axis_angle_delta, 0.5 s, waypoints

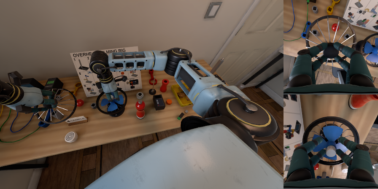R 458 -62 946, 0 0 -100, -98 21 0, 38, tips 19 -27 131, 19 27 131, -19 22 131, -19 -21 131. L 497 197 1038, 37 -3 -93, -9 -100 0, 13, tips 20 14 129, 19 -15 130, -19 -16 130, -19 16 130. Base. Head -31 54. Camera 116 -37 1388, 49 -30 -81, -52 -85 0

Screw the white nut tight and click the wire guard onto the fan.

right position: 0.8 -0.1 0.1; rotation: 0.00 0.00 1.00 22.8; gripper: 3.8; thumb: 0.0 0.1 0.0; index: 0.0 -0.1 0.0; middle: 0.0 -0.1 0.0; ring: 0.0 0.1 0.0
left position: 0.0 0.0 0.0; gripper: 0.0; thumb: -0.2 -2.1 -1.1; index: 0.0 3.4 -2.1; middle: 0.0 3.5 -2.2; ring: 0.0 -3.5 -2.1
base: 0.0 0.0 0.0
